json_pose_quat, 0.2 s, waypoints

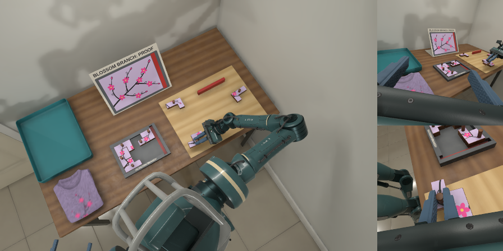R 284 -320 92, 29 72 -63, 93 -37 1, 12. L 261 326 287, 67 -74 -8, -74 -66 -11, 110. Base. Camera 37 -42 1349, 25 -23 -94, -67 -74 0
{"right": {"position": [0.284, -0.320, 0.092], "rotation": [0.239, -0.746, -0.508, -0.358], "gripper": 0.012}, "left": {"position": [0.261, 0.326, 0.287], "rotation": [0.239, 0.655, -0.334, 0.634], "gripper": 0.110}, "base": [0.000, 0.000, 0.000]}

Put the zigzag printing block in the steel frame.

{"right": {"position": [0.290, -0.307, 0.099], "rotation": [0.220, -0.769, -0.469, -0.375], "gripper": 0.000}}
